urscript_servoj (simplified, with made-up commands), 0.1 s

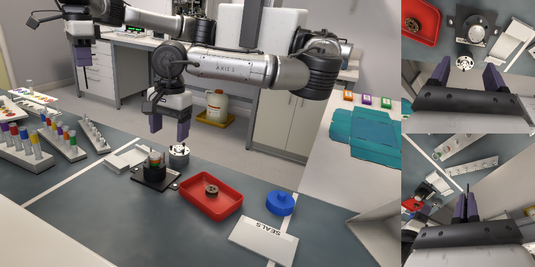R joints 102 40 -88 80 98 -101 -113, 602 -270 238, 0 0 -100, -44 -90 0, 3. L joints 89 12 -86 74 87 -93 63, 598 14 116, 1 1 -100, 4 -100 -1, 68. Torso joints 220. Base. Camera 1070 363 414, -78 -43 -46, -51 86 6
right: servoj([1.7854, 0.7037, -1.5411, 1.3897, 1.7054, -1.7622, -1.9795])
right: rq_move(246)
left: servoj([1.5471, 0.2111, -1.4998, 1.2835, 1.5182, -1.6295, 1.1062])
left: rq_move(71)
set_torso([0.220])
set_base([0.000, 0.000, 0.0000])

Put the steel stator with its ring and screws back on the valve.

right: servoj([1.7870, 0.7026, -1.5411, 1.3868, 1.7049, -1.7632, -1.9813])
right: rq_move(255)
left: servoj([1.5112, 0.2685, -1.4997, 1.4522, 1.5036, -1.6171, 1.2167])
left: rq_move(59)
set_base([0.000, 0.000, 0.0001])
